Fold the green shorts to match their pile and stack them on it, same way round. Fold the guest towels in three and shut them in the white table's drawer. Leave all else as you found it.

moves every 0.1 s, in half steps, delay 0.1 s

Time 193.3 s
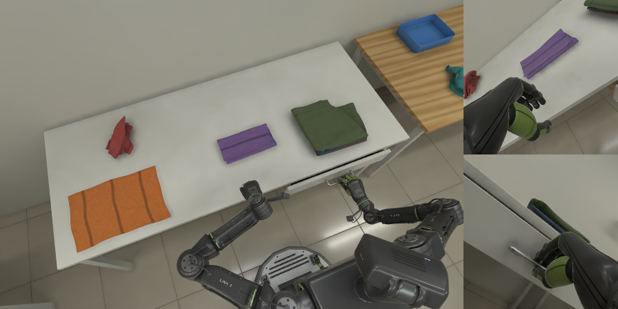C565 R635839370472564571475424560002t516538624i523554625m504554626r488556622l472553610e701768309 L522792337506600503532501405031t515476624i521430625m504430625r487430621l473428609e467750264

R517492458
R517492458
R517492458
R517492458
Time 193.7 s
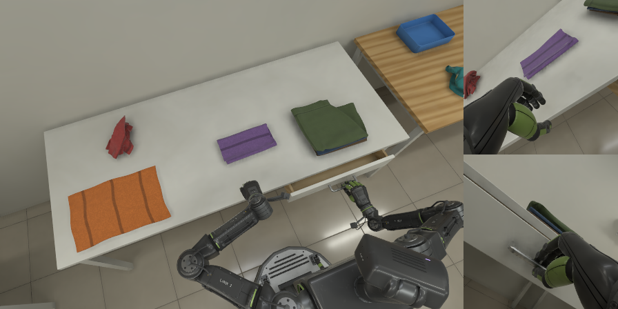C565 R638839362472564571475424560002t516538624i523554625m504554626r488556622l473553610e703767307 L522792337506600503532501405031t515476624i521430625m504430625r487430621l473428609e467750264

R517492458
R516492456
R516490456
R517490458
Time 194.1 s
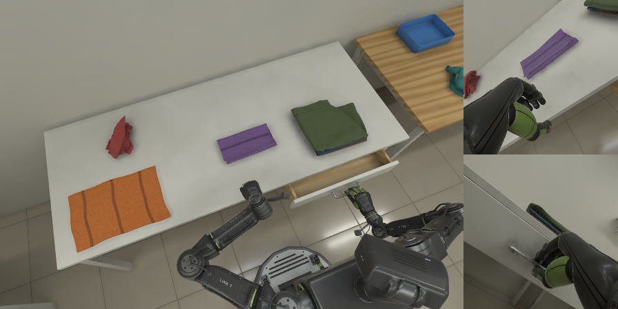C565 R641840353472564571475424560002t516538624i523554625m504554626r488556622l473553610e705766304 L522792337506600503532501405031t515476624i521430625m504430625r487430621l473428609e467750264

R517490458
R519490458
R518490456
R519490458502502500500
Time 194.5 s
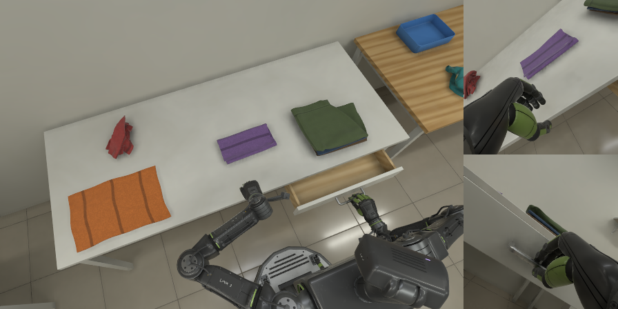C565 R644840345472565571475424560002t516538624i523554625m504554626r488556622l473553610e707765302 L522792337506600503532501405031t515476624i521430625m504430625r487430621l473428609e467750264

R517490460
R517490462
R516490466
R513490473
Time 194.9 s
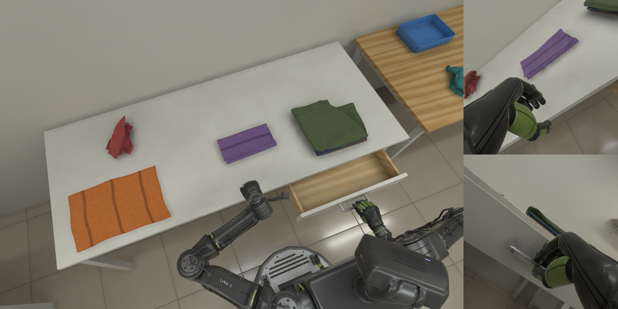C565 R647840337473564571475424559002t516538624i523554625m504554626r488556622l473552609e707765300 L522792337506600503532501405031t515476624i521430625m504430625r487430621l473428609e467750264

R509490482
R506490491
hold
hold
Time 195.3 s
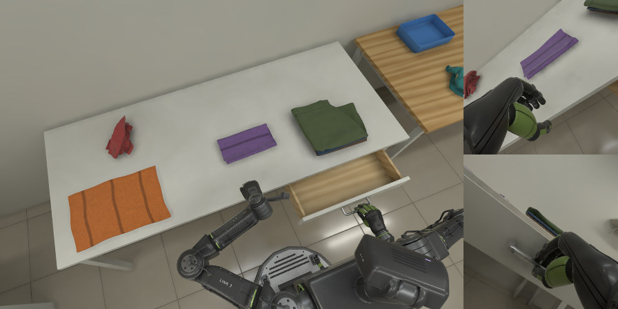C565 R649840333473565571475424559002t516538624i523554625m504554626r488556622l473552609e708765299 L522792337506600503532501405031t515476624i521430625m504430625r487430621l473428609e467750264

hold
R505490493
R506490489
R508490486
R508490486
